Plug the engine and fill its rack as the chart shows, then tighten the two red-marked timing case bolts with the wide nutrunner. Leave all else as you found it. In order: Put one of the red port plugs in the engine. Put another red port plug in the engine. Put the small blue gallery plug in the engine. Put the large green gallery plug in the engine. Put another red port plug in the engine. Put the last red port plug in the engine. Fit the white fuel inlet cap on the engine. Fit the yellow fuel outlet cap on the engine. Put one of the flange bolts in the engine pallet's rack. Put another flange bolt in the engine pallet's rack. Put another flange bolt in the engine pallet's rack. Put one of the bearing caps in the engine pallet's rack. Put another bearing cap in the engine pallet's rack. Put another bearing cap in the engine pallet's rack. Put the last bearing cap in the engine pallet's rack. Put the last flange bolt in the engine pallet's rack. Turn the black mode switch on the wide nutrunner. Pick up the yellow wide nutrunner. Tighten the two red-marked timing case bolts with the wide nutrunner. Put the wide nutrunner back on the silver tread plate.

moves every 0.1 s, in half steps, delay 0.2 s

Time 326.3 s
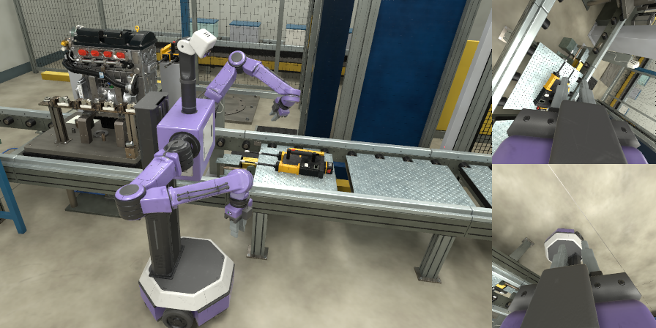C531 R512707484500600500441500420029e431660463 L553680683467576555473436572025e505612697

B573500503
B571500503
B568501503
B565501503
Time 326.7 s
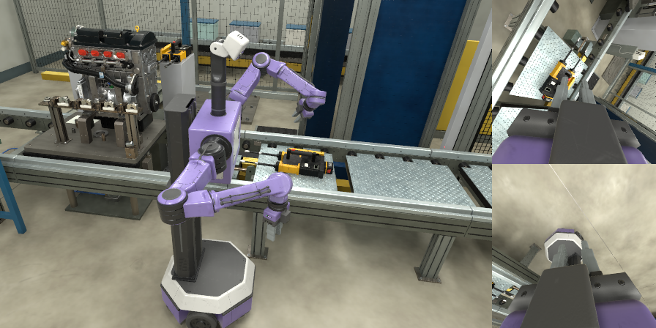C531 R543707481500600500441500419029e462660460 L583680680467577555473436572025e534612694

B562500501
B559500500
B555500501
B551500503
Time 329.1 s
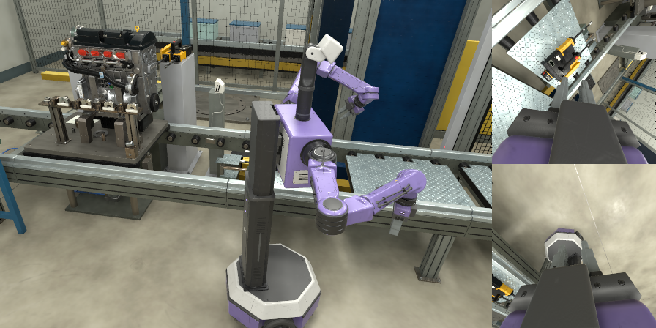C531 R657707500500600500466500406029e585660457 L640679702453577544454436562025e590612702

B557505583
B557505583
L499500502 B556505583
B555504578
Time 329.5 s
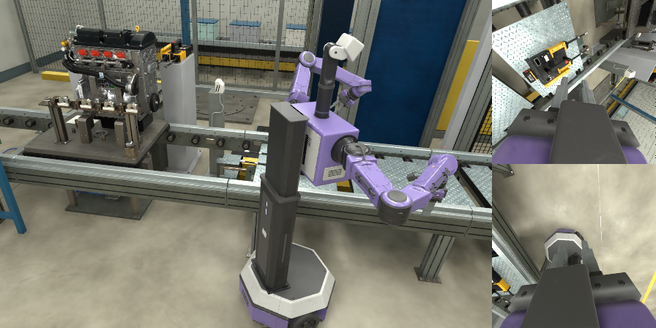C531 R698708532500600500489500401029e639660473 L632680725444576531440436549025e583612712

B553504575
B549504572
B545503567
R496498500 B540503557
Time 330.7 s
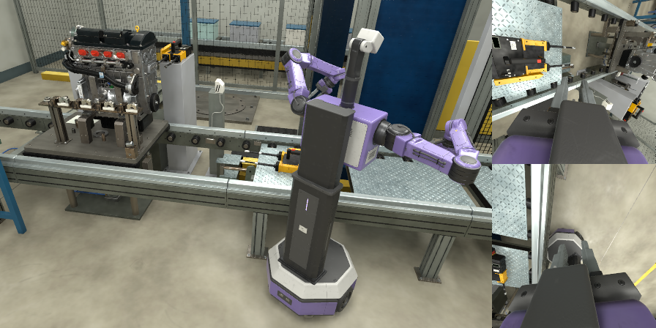C531 R745707606500600500529500404029e714660529 L609680757436577506426436521025e569612726

hold
hold
hold
L498498499
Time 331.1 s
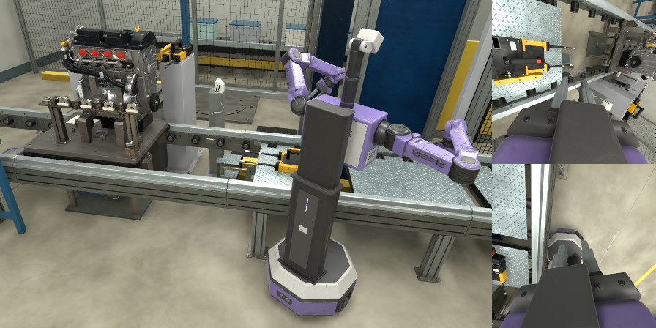C531 R745707607500600500530500405029e714660529 L609680757436577506426436521025e569612726

hold
hold
hold
R500502500 L500502500 B500500500
R500510500e500510500 L500510500e500510500
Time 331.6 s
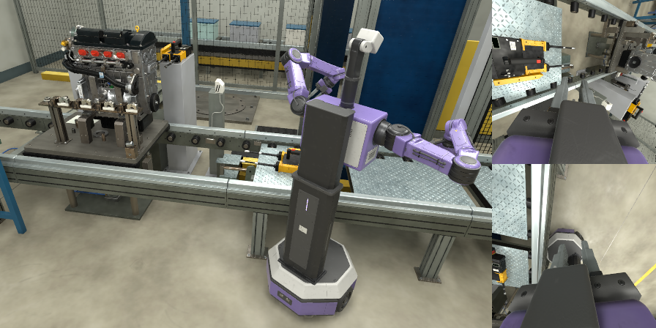C531 R745707607500600500530500405029e714660529 L608680757436577506426436521025e569612726

R500524500e500524500 L500524500e500524500
R500540500e500540500 L500540500e500540500
R500556500e500552500 L500556500e501554503
R500568500e498556499 L500568500e500562504
R500566500e498558499 L500566500e500562504
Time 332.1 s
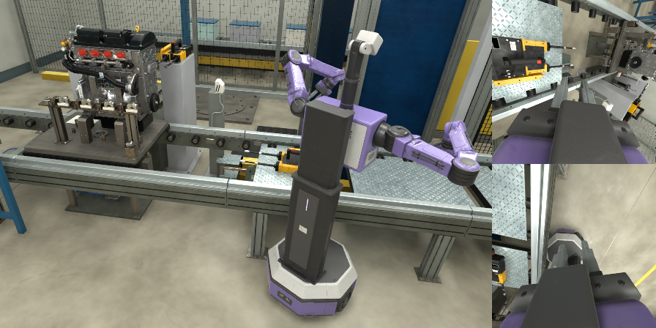C531 R745710607500600500530500405029e714663529 L608683757436577506426436521025e569614726

R500562500e498556499 L500562500e501560503
R500556500e500558500 L500558500e500558500
R500556500e500558500 L500558500e500558500
R500556500e500558500 L500556500e500558500
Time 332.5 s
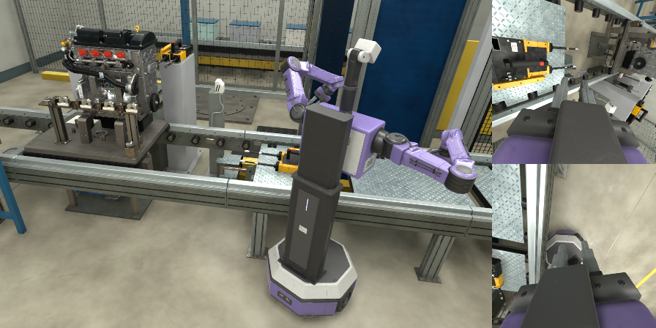C531 R745722607500600500530500405029e714674529 L609694757436576506426436521025e569626727

R500556500e500558500 L500554500e500556500
R500556500e500556500 L500556500e500556500
R500556500e500556500 L500556500e500556500
R500556500e500556500 L500556500e500556500
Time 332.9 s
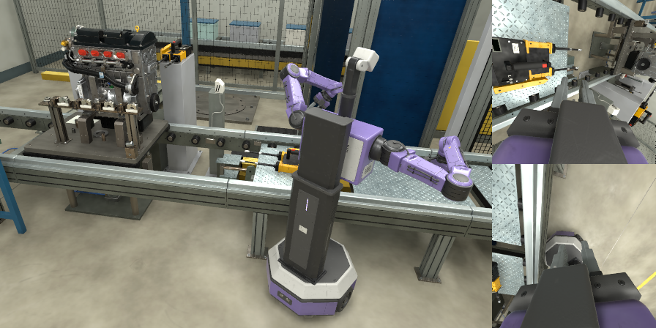C531 R745729607500600500530500405029e714681529 L609702757436577506426436521025e569633727

R500556500e500556500 L500556500e500556500
R500548500e500556500 L500550500e499552497
R500536500e502550501 L500538500e500544493
R500520500
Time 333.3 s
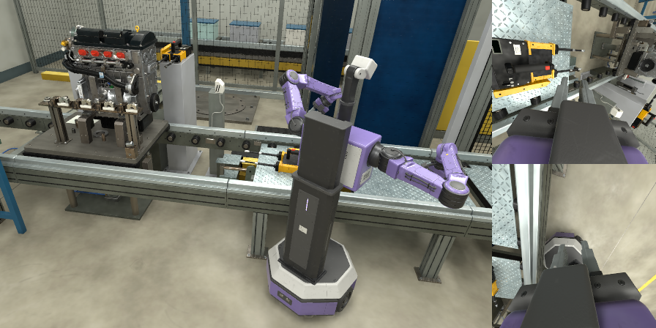C531 R745739607500600500530500405029e714692529 L609712757436577506426436521025e569644727

hold
hold
hold
L500502500
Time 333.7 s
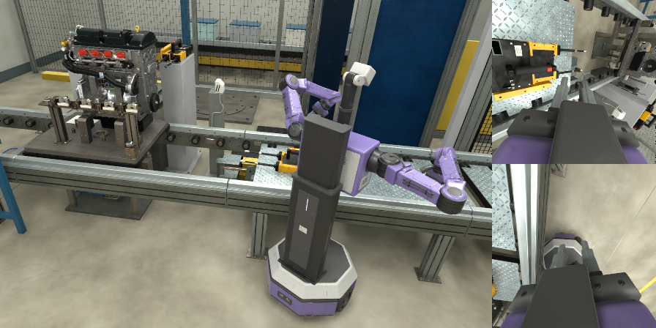C531 R745743607500600500530500405029e714696529 L609715757436577506426436521025e569647726

L502508504501494498500
L506516509505486496500
L514532516509474489500
L521548523512462484500
L530566528517450480500
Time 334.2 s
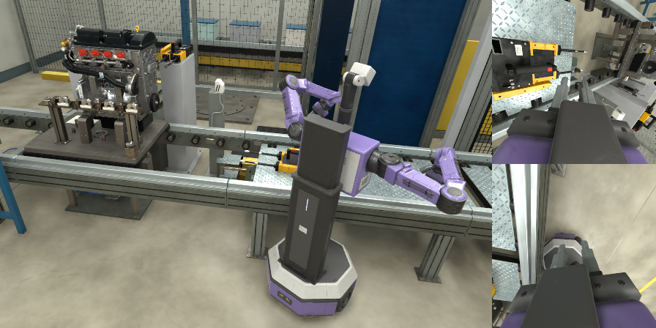C531 R745743607500600500530500405029e714696529 L609716758437577504424437517025e569649727

L539580531519440477500
L544588532523434474500
L548594532524430473500
L550596533524430473500
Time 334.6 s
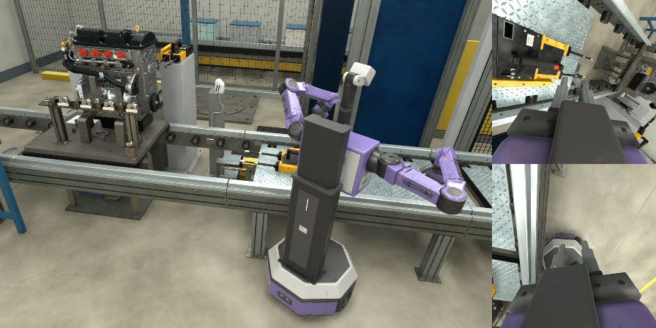C531 R745743607500600500530500405029e714696529 L614726762445583496417445490025e570659734

L552596534522430471500
L554596538522430471500
L556598542523430470500
L556598546525430471500
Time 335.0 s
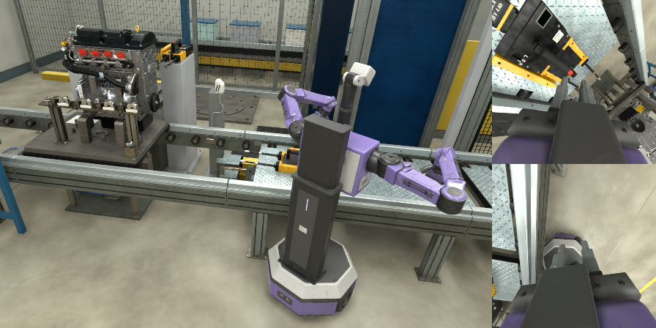C531 R745743607500600500530500405029e714696529 L621739766458590489420458458025e570668738

L558598550525430471500
L557598556525430471500
L556598558525430471500
L551590558522436471500
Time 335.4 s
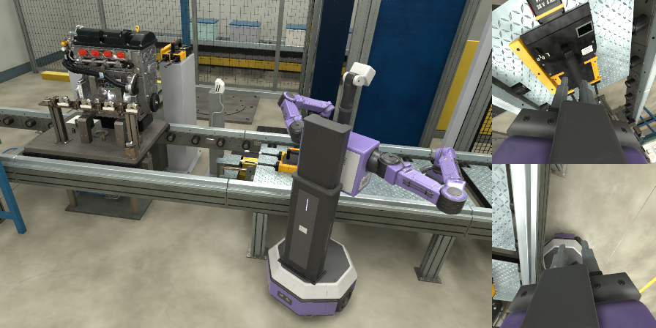C531 R745743607500600500530500405029e714696529 L631756774478597489440478423025e572681742

L545580553520442475500
L534562544515456479500
L523544531511468486500
L513526520508482491500
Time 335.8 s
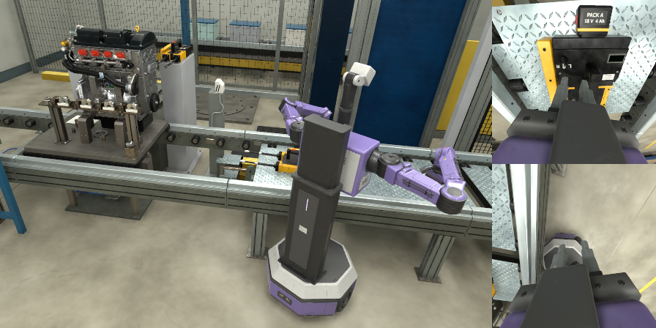C531 R745743607500600500530500405029e714696529 L638770783494600496468494405025e574689743

hold
hold
hold
hold
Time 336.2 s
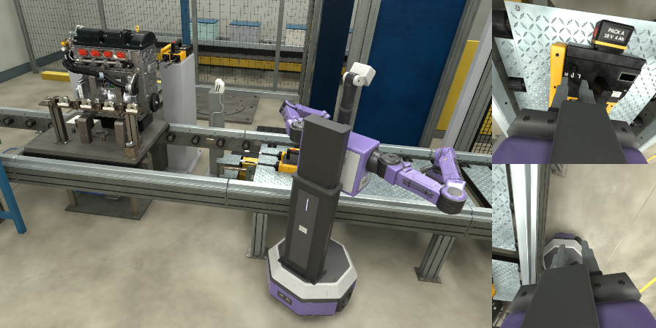C531 R745743607500600500530500405029e714696529 L640775786499600500479499402025e575691744

L500518500
L501536498
L501562498
L501576498
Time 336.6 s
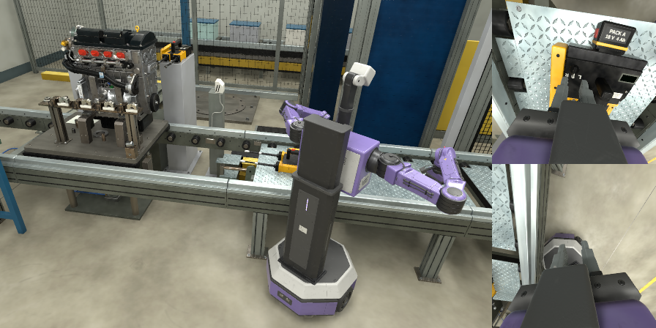C531 R745743607500600500530500405029e714696529 L640777786500600500479500402025e575692744

L498574499
L498562499
L500544500
L500530500
